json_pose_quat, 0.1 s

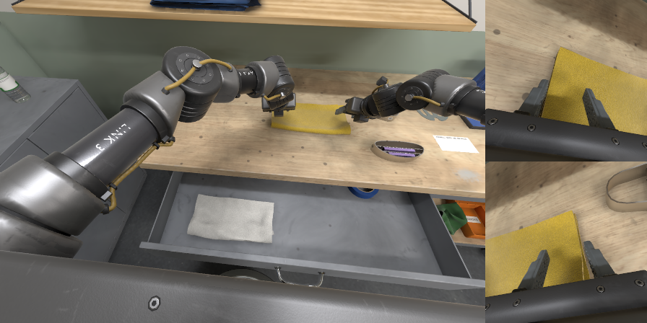R 748 -329 206, 62 14 -77, 0 -98 -17, 56. L 749 -72 206, 63 -14 -77, 0 -99 17, 56. Base. Head 6 54. Camera 123 7 713, 58 6 -81, 10 -99 0
{"right": {"position": [0.748, -0.329, 0.206], "rotation": [0.082, -0.940, 0.029, -0.330], "gripper": 0.056}, "left": {"position": [0.749, -0.072, 0.206], "rotation": [0.082, 0.940, 0.027, 0.330], "gripper": 0.056}, "base": [0.000, 0.000, 0.000], "head": [0.100, 0.949]}

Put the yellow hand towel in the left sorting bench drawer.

{"right": {"position": [0.748, -0.329, 0.204]}, "left": {"position": [0.748, -0.073, 0.204]}}
